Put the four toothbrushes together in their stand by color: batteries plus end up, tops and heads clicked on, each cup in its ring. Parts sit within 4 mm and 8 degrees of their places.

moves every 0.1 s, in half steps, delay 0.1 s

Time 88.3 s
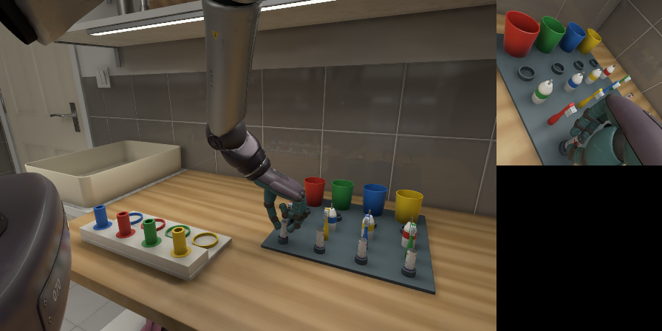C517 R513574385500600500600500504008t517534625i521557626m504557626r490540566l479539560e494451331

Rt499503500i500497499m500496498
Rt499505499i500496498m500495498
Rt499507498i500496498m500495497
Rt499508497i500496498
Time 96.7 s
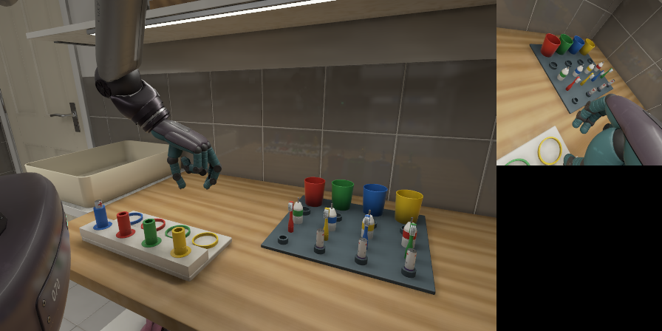C517 R472550386501600501600499504037t515521624i523573625m506572625r490540566l479539560e474432329

R638498473
R638500473500500500500
R638504473
R636508474499500502500
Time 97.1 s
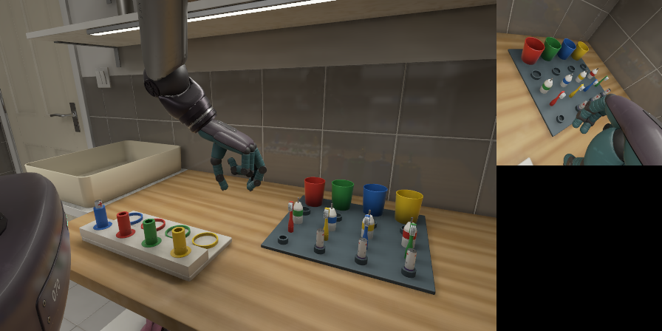C517 R497550382501600501600499504037t515521624i523573625m506572625r490540566l479539560e481431321

R636512474
R634516473
R627522475
R610528478
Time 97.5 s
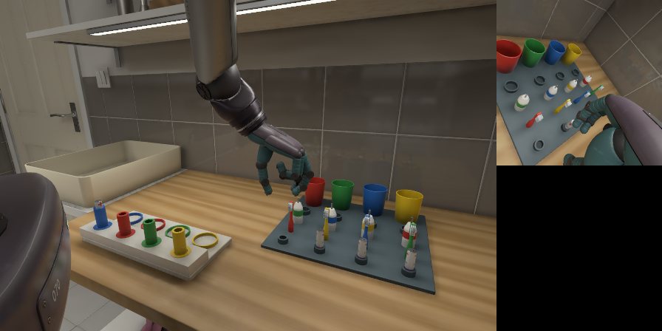C517 R516552379500600500600500504037t515521624i523573625m506572625r490540566l479539560e488434316

R587534481
R557538485
R530538491
R513528495
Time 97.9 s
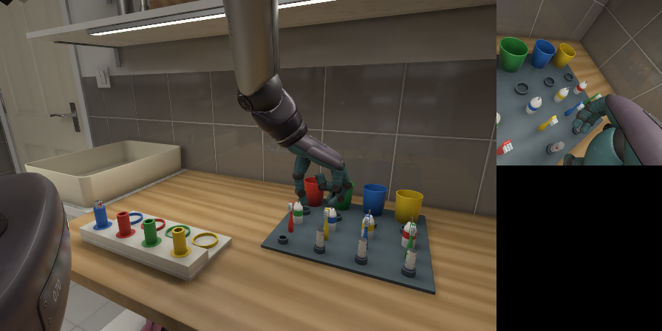C517 R529558376500600500600500504037t515521624i523573625m506572625r490540566l479539560e494439316

R503516497
hold
hold
hold
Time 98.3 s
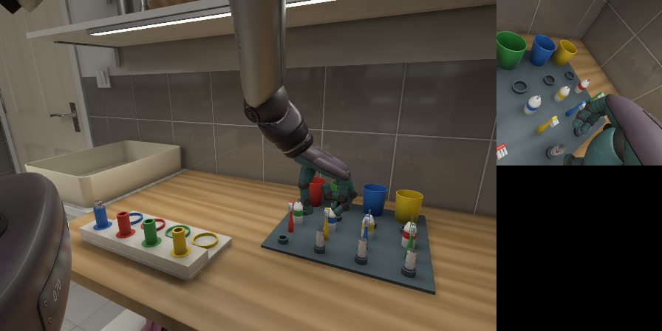C517 R531561376500600500600500504037t515521624i523573625m506572625r490540566l479539560e495440317

R499514497
R498530499
R498550499e524538519
R496562498
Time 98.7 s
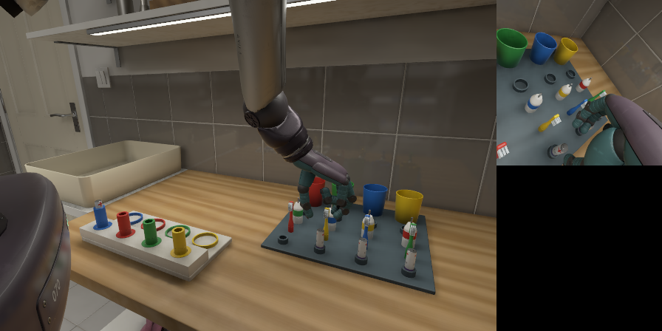C517 R530565376500600500600500504037t515521624i523573625m506572625r490540566l479539560e496443318

R497562497
R497550497500500500500
R499532497
hold
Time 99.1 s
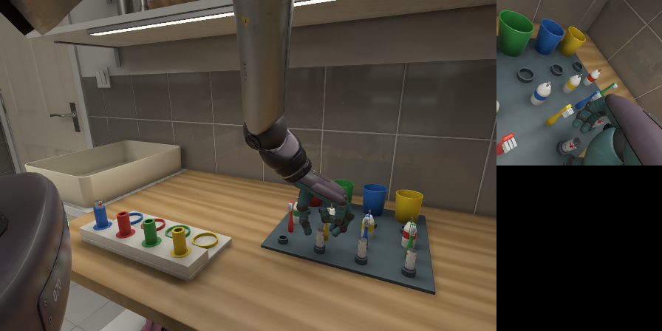C517 R530574376500600500600500504037t515521624i523573625m506572625r490540566l479539560e499449322

hold
hold
hold
Rt501507500i498493500m498492500
Rt501515500i498489501m497487501
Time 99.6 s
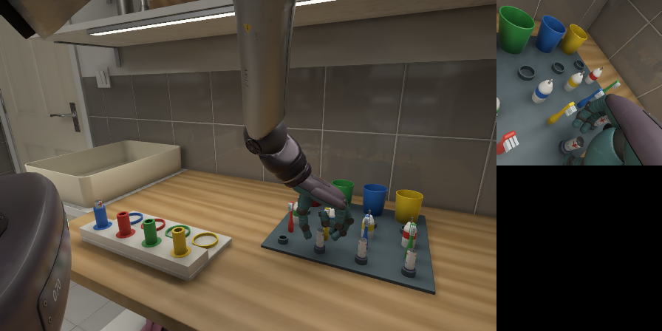C517 R530575376500600500600500504034t515522624i523572625m506571625r490540566l479539560e500450322

Rt501513500i499489501m498487501
Ri499488500m500490500
hold
Rm500497499
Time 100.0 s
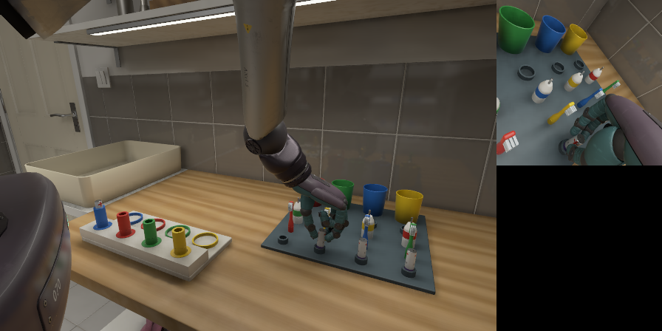C517 R530575376500600500600500504009t516534625i521558626m504557626r490540566l479539560e500450322

Rt500503500i500497499m500497499
Rt500505500i500496498m500496499
Rt500506499i500495497m500496498
Rt500508498i500495497
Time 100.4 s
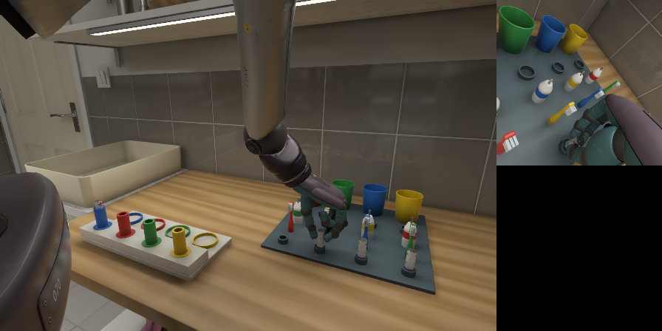C517 R530575376500600500600500504007t516534625i521555625m504555626r490540566l479539560e500450322

Rt500509497
Rt499510496i499496499
hold
hold
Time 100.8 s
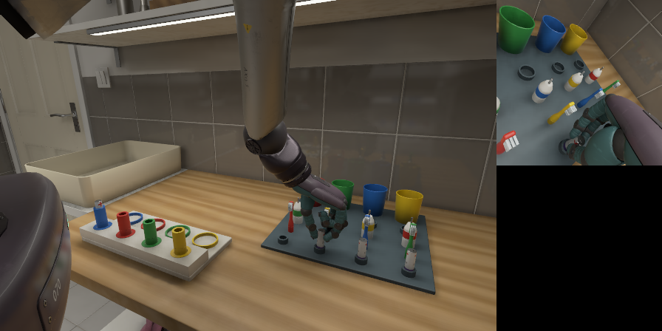C517 R530575376500600500600500504006t516535624i521556625m504556625r490540566l479539560e500450322

R499484497
R498468499
R492444499
R483428499
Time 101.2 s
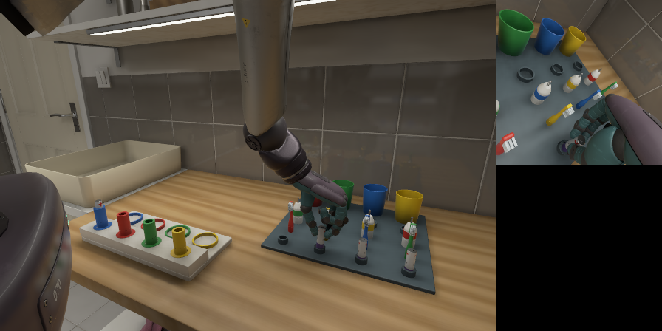C517 R530571376500600500600500504006t515535624i521555625m504556625r490540566l479539560e498447321

R460412502
R435404504
R407406507
R389416508
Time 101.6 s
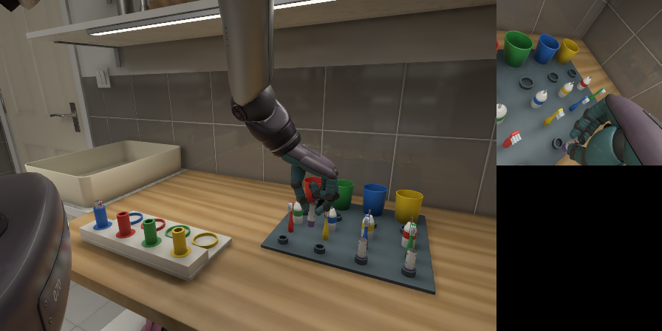C517 R522556377500600500600500504006t515535624i521555625m504556625r490540566l479539560e490436317

R375430511
R367444509
R362456512
R358468510
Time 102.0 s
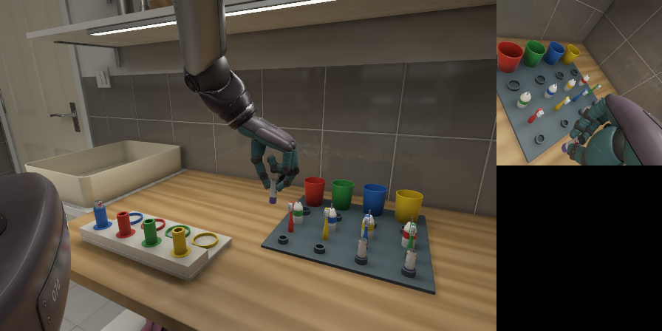C517 R501546379500600500600500504006t515535624i521555625m504556625r490540566l479539560e480429316

R355478511
R355486511
R355492511
R355494513
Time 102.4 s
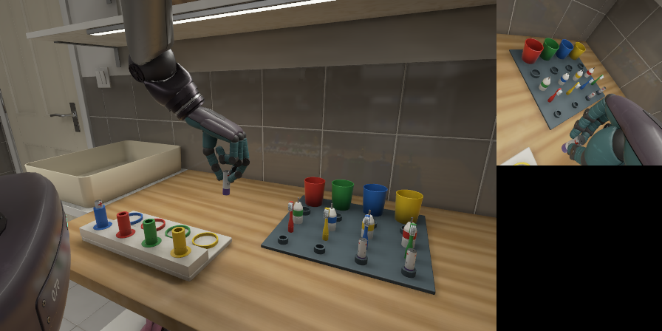C517 R478544381500600500600500504006t515535624i521555625m504556625r490540566l479539560e473427322

R353498512
R353498512
R353500512
R355502511
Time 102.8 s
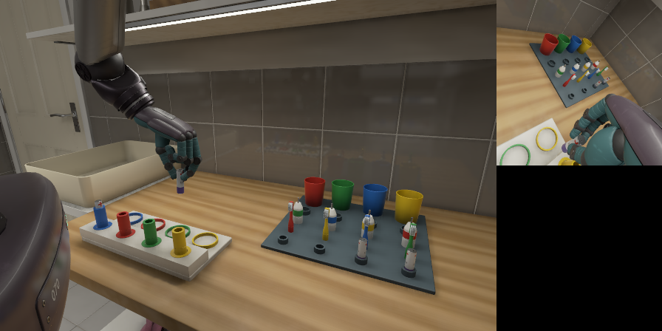C517 R454543384500600500600500504006t515535624i521555625m504556625r490540566l479539560e466429331

R360506511
R370512508
R392518507
R417524505
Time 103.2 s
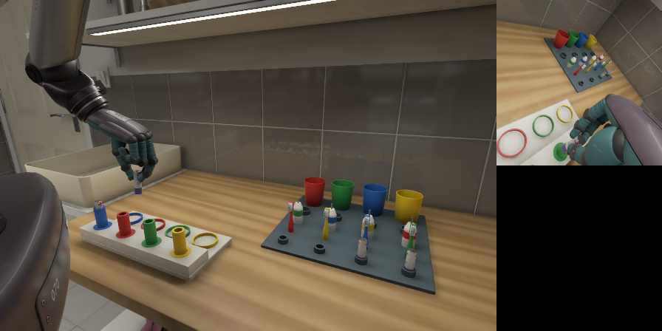C517 R433545386500600500600500504006t515535624i521555625m504556625r490540566l479539560e457434342

R449530502
R474534500
R490526498
hold
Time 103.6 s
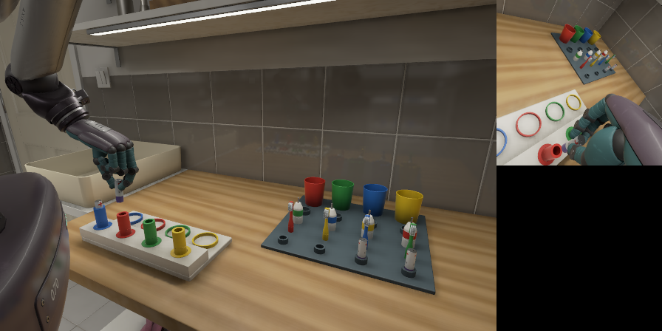C517 R427550386500600500600500504006t515535624i521555625m504556625r490540566l479539560e454439348

hold
hold
hold
R499504497501502498500
R499508497502502495500
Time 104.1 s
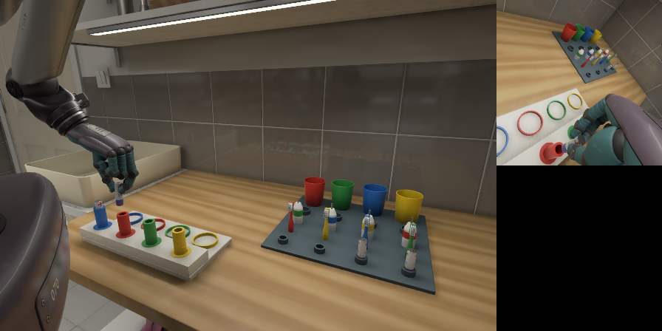C517 R427551386500600500600500504006t515535624i521555625m504556625r490540566l479539560e454439348

R496516498504500491500
R496520498505500489500
R496522498
R497522497
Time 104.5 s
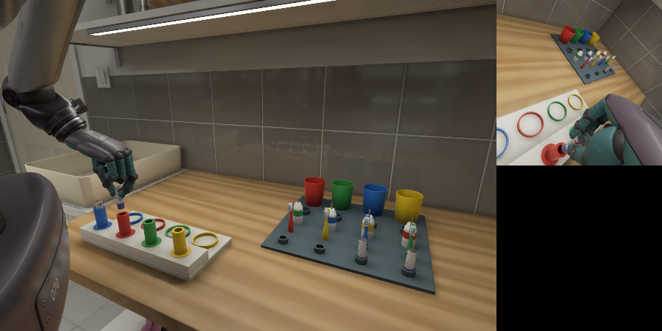C517 R426554387505600502600495504006t515535624i521555625m504556625r490540566l479539560e451442351

R499522497
R499520497
R501514498
hold
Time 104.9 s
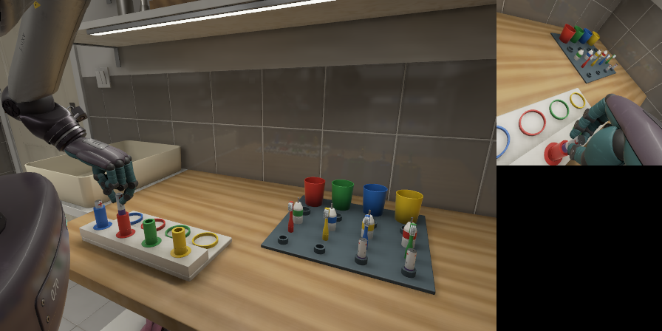C517 R426557387506600502600494504006t515535624i521555625m504556625r490540566l479539560e450444353

hold
R500500496
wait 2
R499512497
R499524497
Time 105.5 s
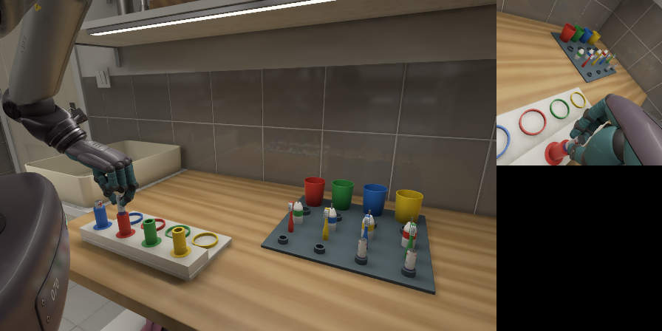C517 R426558386506600502600494503006t515535624i521555625m504556625r490540566l479539560e450445354

R501536498
R501538498
R501528498
R499516497
